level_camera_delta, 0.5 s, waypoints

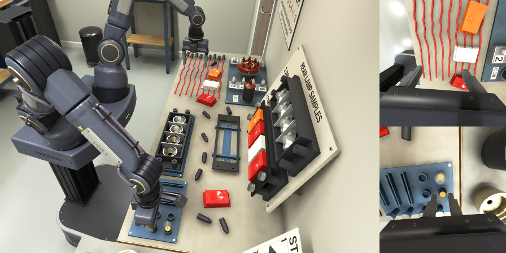R -93 724 388, 0 100 0, -16 0 -99, 25. L 38 644 1163, 0 100 -1, 96 0 -26, 92. Base. Camera 773, 1 67 74, 100 -2 0

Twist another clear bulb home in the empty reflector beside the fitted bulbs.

R500473501501500499495 L500500500 B500500500
